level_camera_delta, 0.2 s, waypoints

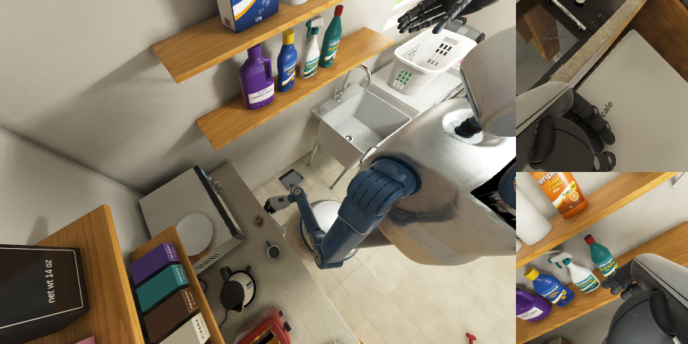R 544 372 748, -81 51 -28, -18 24 95, 136, tips 21 -16 175, 30 149 177, 6 149 178, -18 150 173, -40 147 146. L -43 1322 337, -44 86 -25, 88 47 8, 8, tips 21 -51 177, 34 -81 178, 9 -80 178, -15 -57 94, -31 -55 85. Camera 2054, -9 89 44, 100 10 0

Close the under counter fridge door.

R499500500500500500500t500500500i500500500m500500500r500500500l500500500 L493509482505498508501t500500500m500499501r501500500l500500500
